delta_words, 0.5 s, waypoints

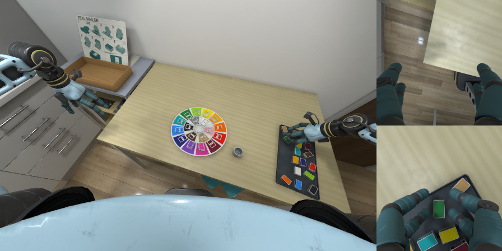R 512 558 292, -26 90 34, 79 0 61, 31, tips 19 -24 131, 19 23 131, -19 23 131, -19 -24 131. L -423 415 340, 0 100 0, 100 0 -5, 112, tips 19 66 131, 19 -66 131, -19 -66 131, -19 66 131. Base. Camera 611, 0 85 52, 100 0 0

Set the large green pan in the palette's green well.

R left 2 tipaway 0 close 1i500500500m500500499r500500499 B500500500
